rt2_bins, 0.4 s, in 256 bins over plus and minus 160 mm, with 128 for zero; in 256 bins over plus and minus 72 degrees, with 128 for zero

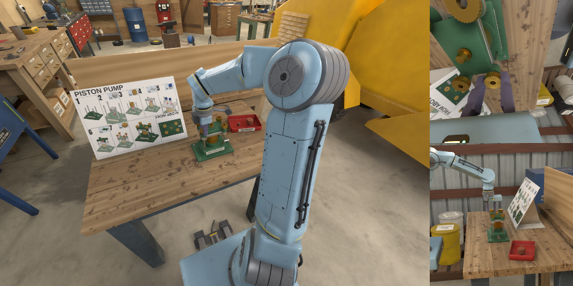R 501 -4 153, 0 -1 -100, -100 -2 0, 26. Base. Camera 16 153 572, 67 -28 -69, -38 -92 0

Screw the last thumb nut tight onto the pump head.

0 131 135 128 129 127 48 193 128 128 128
